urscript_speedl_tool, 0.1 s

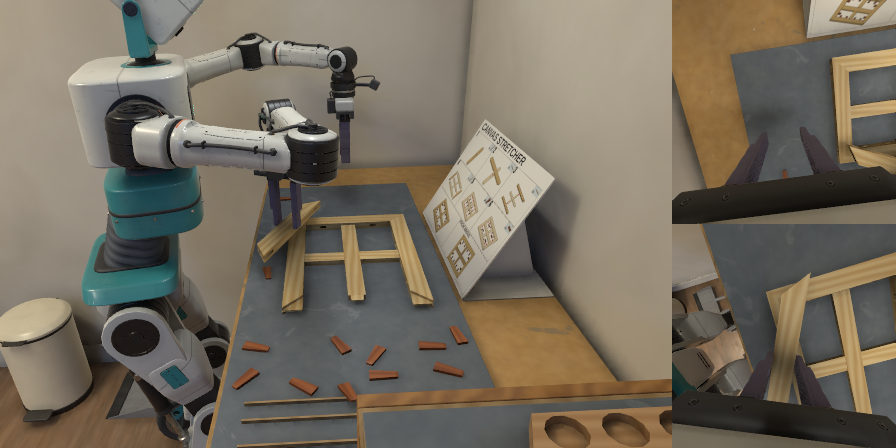R -132 526 1073, 0 100 1, 93 1 -38, 39. L 12 460 1358, 0 100 0, 4 0 -100, 58. Base. Camera 613, -1 45 89, 100 3 0

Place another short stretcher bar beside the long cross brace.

speedl(in_tool([-0.133, 0.199, 0.002, 0.00, 0.00, 0.83]), a=5) # right
rq_move(255) # right
speedl(in_tool([0.001, -0.001, -0.004, 0.00, 0.00, 0.00]), a=5) # left
rq_move(139) # left
set_base([0.000, 0.000, 0.00])
